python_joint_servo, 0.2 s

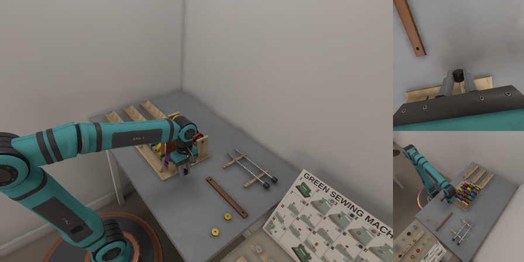R joints -17 -21 125 -6 76 -94, 423 88 51, 4 -9 -100, -92 -39 0, 22. Camera 246 -585 811, 24 76 -61, 96 -26 6
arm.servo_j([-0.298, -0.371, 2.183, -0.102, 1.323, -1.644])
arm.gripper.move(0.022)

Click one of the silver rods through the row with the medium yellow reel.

arm.servo_j([-0.382, -0.375, 2.185, -0.091, 1.333, -1.564])
arm.gripper.move(0.012)
